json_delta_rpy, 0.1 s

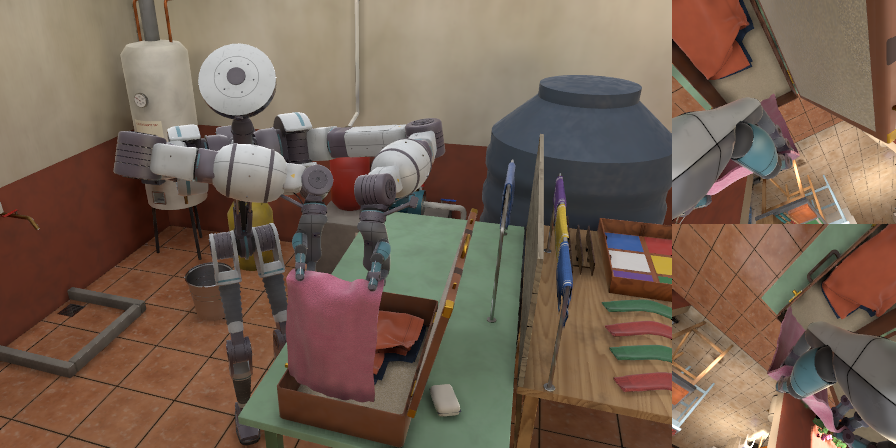R 795 -18 422, 88 -41 -24, -22 10 -97, 0, tips 21 48 154, 27 69 156, 5 61 155. L 904 124 421, 83 -51 -24, 21 -13 97, 0, tips 21 -47 153, 31 -62 155, 5 -60 154. Base. Camera 1891 -311 1114, -85 30 -44, 34 94 -2

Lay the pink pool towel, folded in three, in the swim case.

{"right": {"position": {"x": 0.8, "y": -0.7, "z": -8.0}}, "left": {"position": {"x": 1.0, "y": -0.5, "z": -8.3}, "rotation": {"roll": 0.3, "pitch": 0.2, "yaw": -0.1}}}
